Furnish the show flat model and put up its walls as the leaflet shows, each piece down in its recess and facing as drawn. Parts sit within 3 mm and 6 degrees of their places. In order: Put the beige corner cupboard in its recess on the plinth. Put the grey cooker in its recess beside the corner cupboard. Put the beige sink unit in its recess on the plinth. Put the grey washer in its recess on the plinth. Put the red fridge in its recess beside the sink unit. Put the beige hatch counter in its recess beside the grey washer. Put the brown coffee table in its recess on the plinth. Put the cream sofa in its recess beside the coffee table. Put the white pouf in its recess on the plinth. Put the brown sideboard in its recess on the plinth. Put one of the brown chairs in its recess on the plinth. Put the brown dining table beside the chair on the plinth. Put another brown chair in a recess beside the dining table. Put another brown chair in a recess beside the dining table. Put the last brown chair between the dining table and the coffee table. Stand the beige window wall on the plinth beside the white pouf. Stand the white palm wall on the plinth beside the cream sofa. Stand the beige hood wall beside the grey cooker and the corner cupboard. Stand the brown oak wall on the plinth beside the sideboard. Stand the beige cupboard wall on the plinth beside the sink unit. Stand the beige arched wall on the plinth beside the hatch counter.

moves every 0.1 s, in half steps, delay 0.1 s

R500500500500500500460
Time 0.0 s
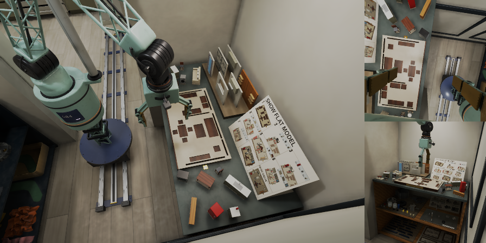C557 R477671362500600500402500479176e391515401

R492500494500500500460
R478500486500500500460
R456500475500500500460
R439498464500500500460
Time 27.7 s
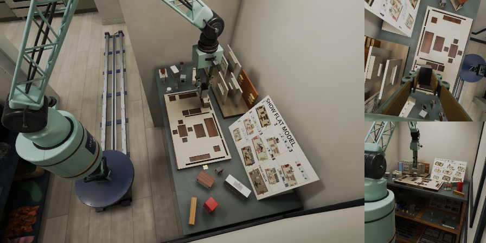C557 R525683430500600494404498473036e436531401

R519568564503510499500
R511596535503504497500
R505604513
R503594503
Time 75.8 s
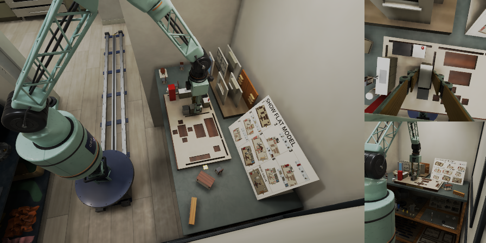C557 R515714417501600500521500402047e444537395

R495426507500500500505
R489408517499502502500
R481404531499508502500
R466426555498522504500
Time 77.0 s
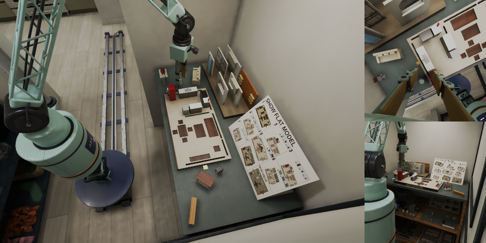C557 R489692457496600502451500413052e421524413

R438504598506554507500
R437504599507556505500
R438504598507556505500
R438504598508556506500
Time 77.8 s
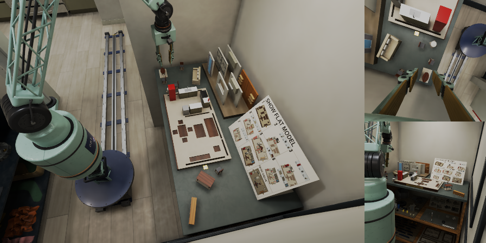C557 R464694496497599511404500470052e408525431

R462574564506520502500
R477588545504510502500
R486584529
R494568515504500500500
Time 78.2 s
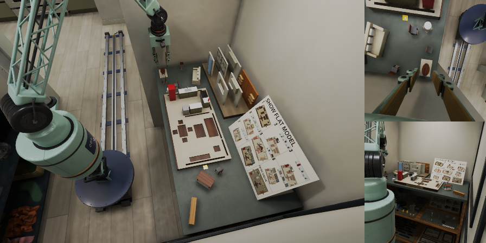C557 R459708506497599511402499480052e409531440

R498554510
R498536506
R498522504
R499514502
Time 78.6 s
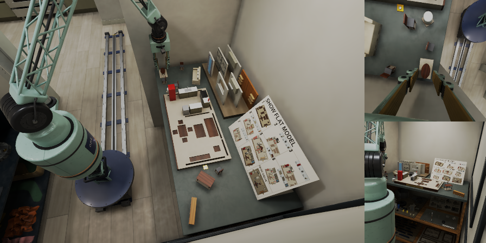C557 R458718508497599513402500480052e413538446

R499510502
hold
R502502501
hold
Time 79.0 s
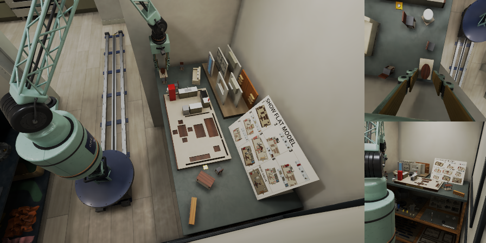C557 R458719508497599513402500480052e414539447

hold
hold
R500516500
R497532501
R499538502
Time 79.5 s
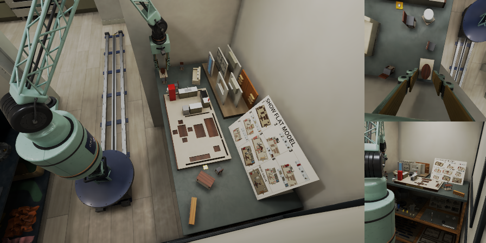C557 R458721508497599513402500480052e415541448

R499528502
R500518500
R500512500
hold
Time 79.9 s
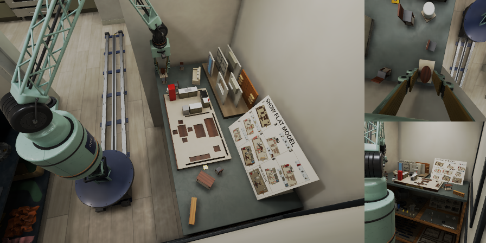C557 R458727508497599513402500480052e417544450

hold
hold
R498500499500500500474
hold
hold
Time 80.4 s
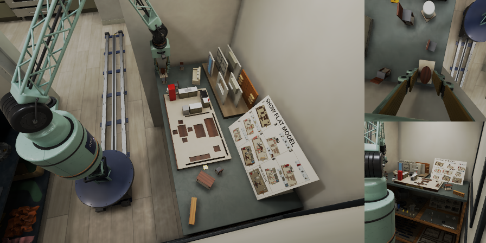C557 R458727508497599513402500480048e417544450

hold
hold
hold
hold
R500500500500500500490
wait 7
R502484494
R505466487
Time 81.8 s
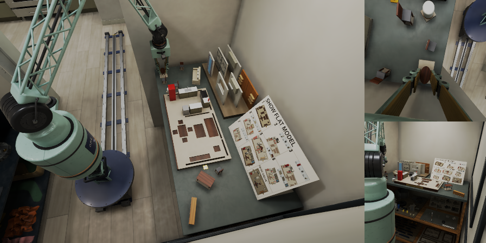C557 R458727508497599513402500480034e416543450

R510442476
R514428467
R519412454
R523404445
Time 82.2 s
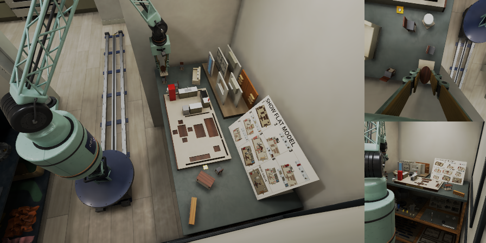C557 R460715503498599514402501480034e413533440

R529408436
R533414427
R538426418
R542436409
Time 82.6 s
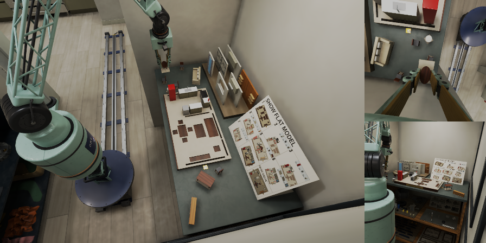C557 R465698491498599515402501480034e410524428

R547452403
R551468398496500500500
R555486395
R555500393
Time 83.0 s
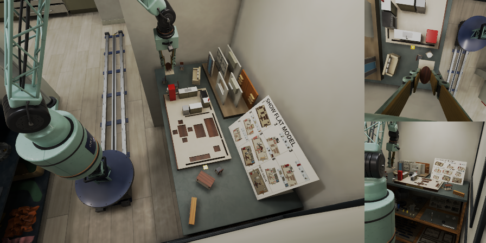C557 R475687470497599515402500480034e411517411

R555506393494500500500
R554508392
R554508392
R554510392
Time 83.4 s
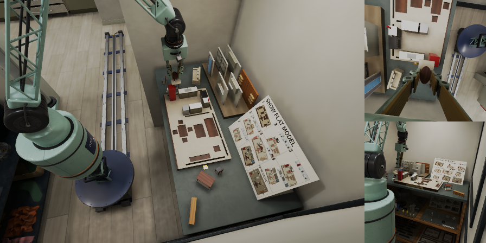C557 R485687451497599514402500479034e416517402

R555510393
R555510393494500498500
R556510391
R555508393
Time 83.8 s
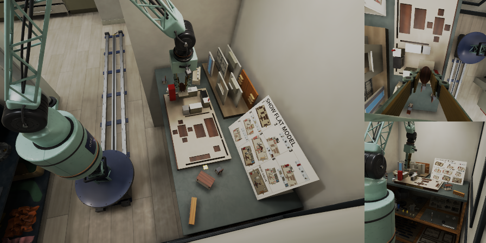C557 R496689429497599513402500479034e423519391

R555510393
R554512392
R555522395494502498500
R554534397
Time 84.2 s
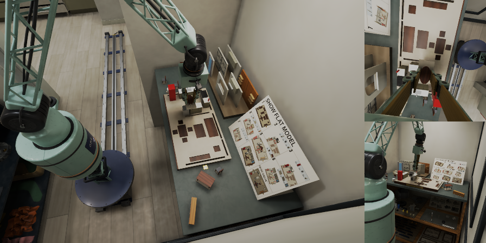C557 R507691407497599513402500479034e430521380

R549552403494500498500
R542564414
R534580434
R524584454
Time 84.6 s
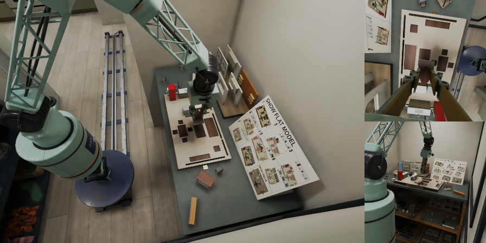C557 R518701386497599512402499479034e443531369

R515574474
R507558488
R502540496
R500528500
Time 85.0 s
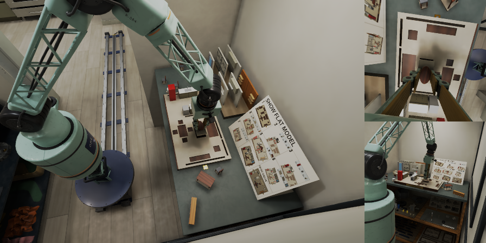C557 R520715381497599511402500480034e450538368

R500516500
R500510500
R500506500
hold
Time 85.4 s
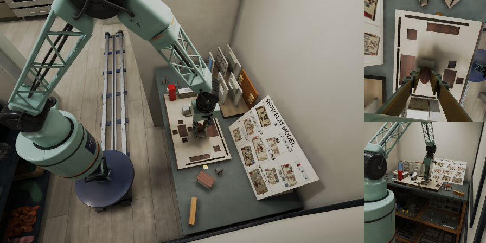C557 R520719381498599510402500480034e452540368

hold
hold
R500500500
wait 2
R499502502
R499504502
R499506502
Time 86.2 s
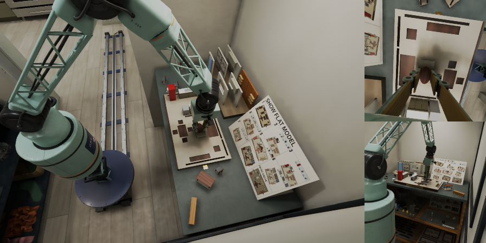C557 R520719381498599510402500480034e452540368

R499506502
R499506502
R499506502
R499506502
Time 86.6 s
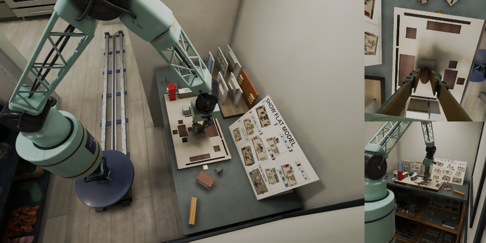C557 R520720382498599510402500480034e453541368

R499506502502500501500
R500506500504500502500
R502508496506500502500
hold
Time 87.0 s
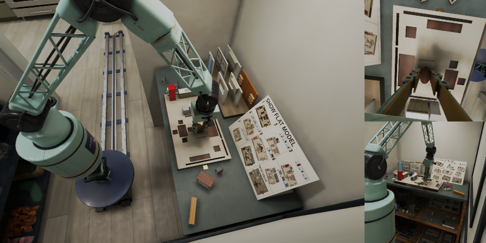C557 R520722382497599512402500480034e454542367

R501504498
hold
hold
hold
R500502500502500501511
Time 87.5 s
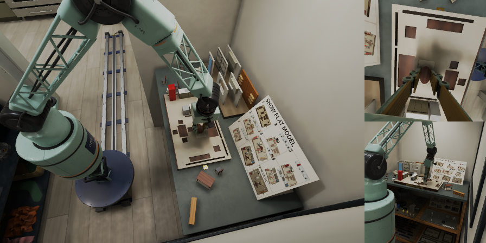C557 R520722382497599513402500479034e454542367

hold
hold
hold
hold
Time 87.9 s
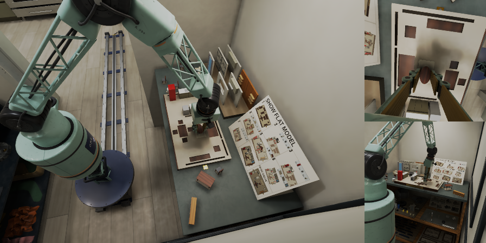C557 R520722382497599514402500479043e454542366

hold
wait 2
R500484500
R499464502
R499440508
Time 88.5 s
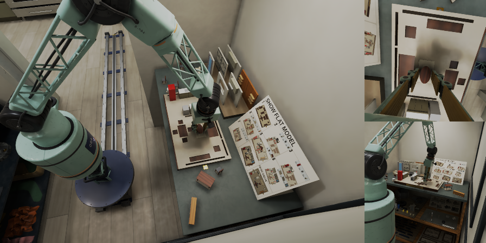C557 R520719382497599514402500480045e453540366

R500428520500500500540
R501420544500498500540
R500422567497492501540
R499442591497482501540
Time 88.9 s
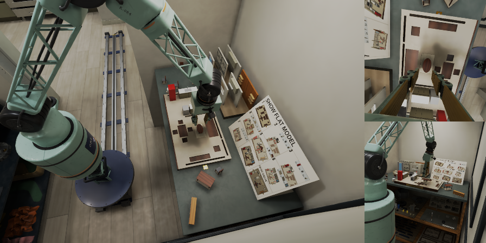C557 R520703389497599513403501478060e444532371

R500466604497472501540
R501488611497462501540
R502502616496456498540
R500510615496454498540
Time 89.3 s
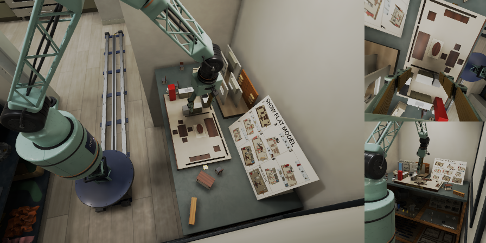C557 R520699411495599509411499454114e442533385

R500514615499454497532
R501514613499454497500
R501516613500456496500
R500514615500456496500
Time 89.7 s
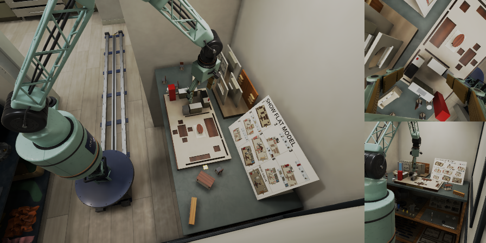C557 R521702435494600504431499428146e443538401

R500514615500456496500
R502514614500454496500
R501514613500454494500
R501516613500456494500
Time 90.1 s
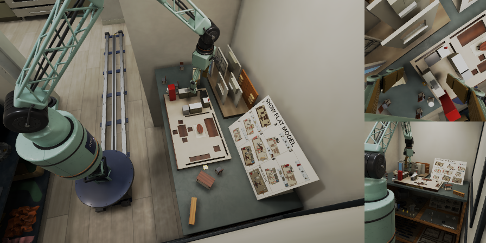C557 R521705458495600500458498409146e443545416

R501516613502456494500
R501520611502458494500
R501522607502464494500
R500524598504474495500
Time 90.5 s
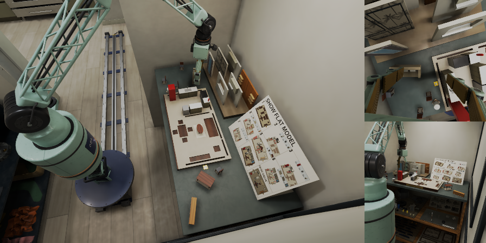C557 R521708478498600499484498401146e443551427

R501528585504484495500
R501528561
R499526543
R500524522
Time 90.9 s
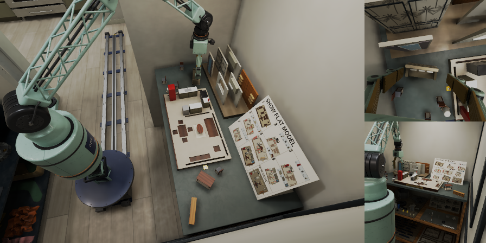C557 R521714495500600498494498400146e443561440

R502518510
R501512503
R500510500
hold
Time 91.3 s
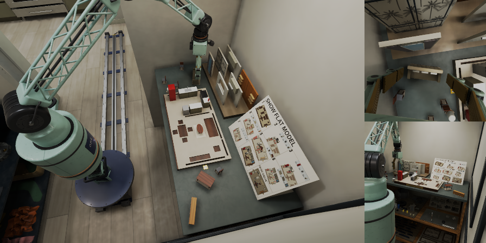C557 R521717496500600500493500400146e444562440

R500502500
hold
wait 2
R500516500
R499534502
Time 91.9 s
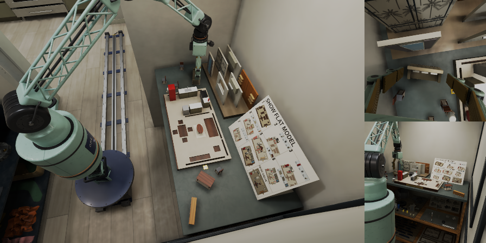C557 R521717496500600500493500400146e444563440

R499548502
R499548502
R499538502
R499530502
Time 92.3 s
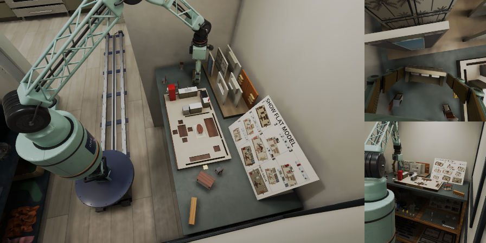C557 R521726496500600500493500400146e446568443

R500516500
R500508500
R500506500
hold
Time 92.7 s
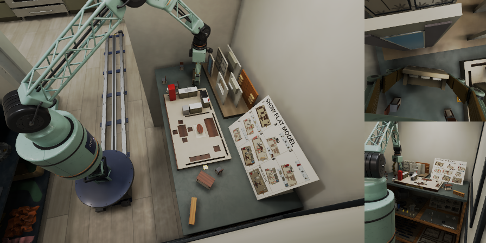C557 R521730496500600500493500400146e447569443

hold
R500498500500500500474
hold
R500500500
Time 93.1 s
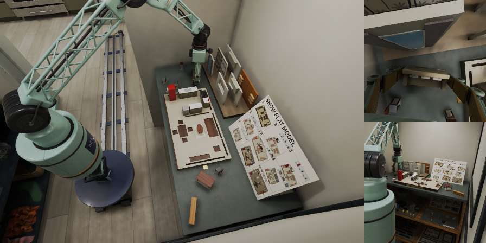C557 R521730497500600500493500400139e447569443

hold
hold
hold
R499486493
R497468486
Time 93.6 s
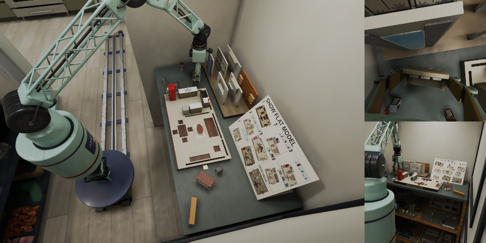C557 R521729496500600500493500400129e447569443

R496440472
R496424462
R499412445
R502410432
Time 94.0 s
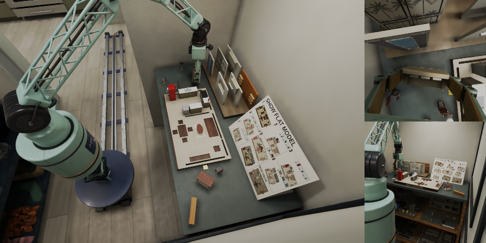C557 R520715489502600501493501400129e443557436

R507416416498496504500
R511426407497494503500
R514442398497492501500
R517454392498492499500
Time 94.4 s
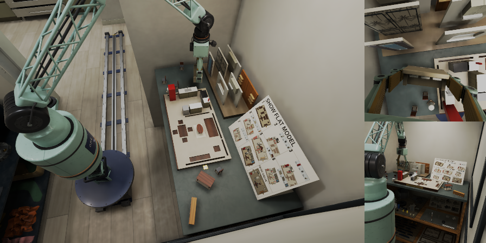C557 R522700471501600501497501400129e439544422

R520470385498490499500
R522482384496490498500
R525492383496490498500
R525496383496490498500
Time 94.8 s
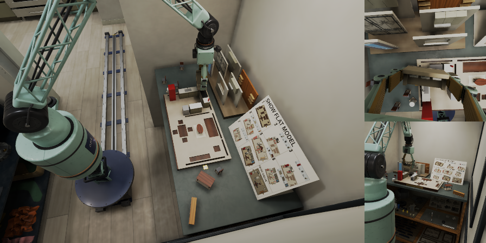C557 R526696447503600501505501400129e440537408

R525496383496490498500
R527496383496490498500
R524496384496490498500
R524500384499490497500
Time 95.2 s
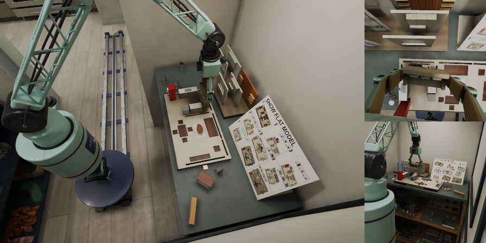C557 R531695423504600501512501401129e442535395

R524508384499490497500
R524518386499490497500
R522538394496492498500
R520556404496496498500
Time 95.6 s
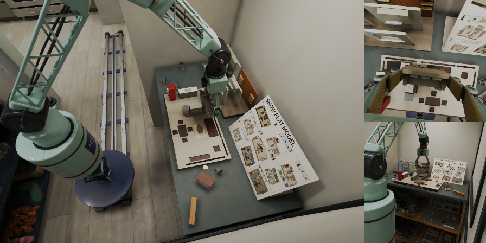C557 R535698403505600503519502402129e444534385

R517572427496498498500
R513578449
R505570472
R503556488
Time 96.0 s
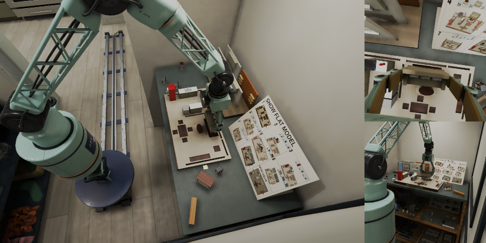C557 R539713389504600502521501402129e453542377

R499536497
R500524500
R500516500
R500510500
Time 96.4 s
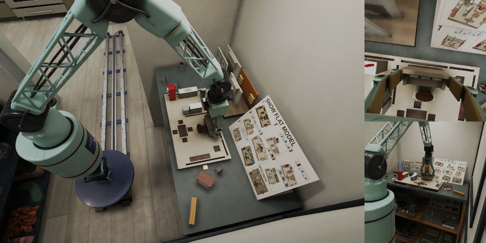C557 R539721388505600501521500402129e457547377

hold
hold
hold
hold
hold
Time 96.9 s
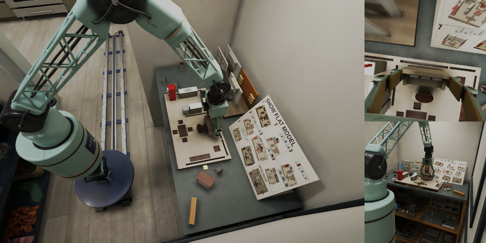C557 R539721388505600501521500402129e458547377

R501500503
R500502504
R500504504
R499504502
R498504499
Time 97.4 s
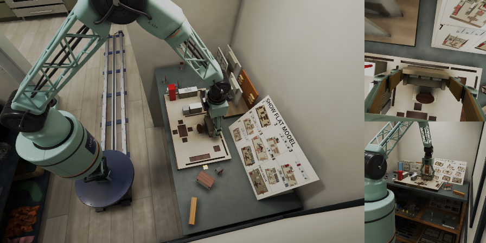C557 R539722388505600501521500402129e458548377

R496504498
R498504499
R500504500499500502500
R502506501500500506500
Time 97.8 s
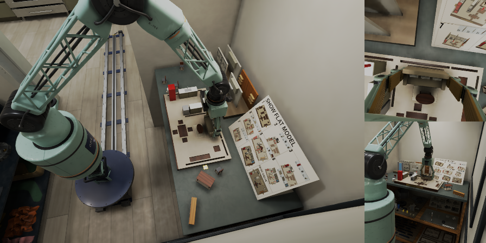C557 R538723388505600501520500402129e458548377

R502508501499500508500
R503508499500500506500
R502502501498500504500
hold
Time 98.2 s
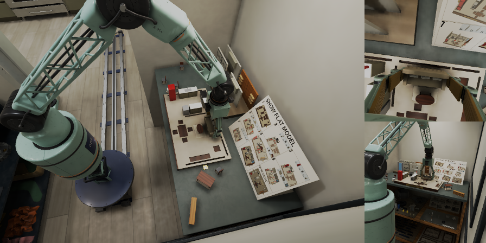C557 R539724388500600500520500402129e461552378

hold
hold
R501500498500500500510
R501500498500500500509
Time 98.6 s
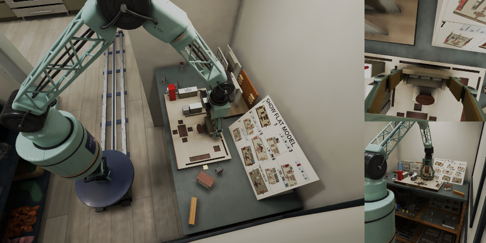C557 R539724388500600500520500402129e461552378

hold
hold
hold
hold
hold
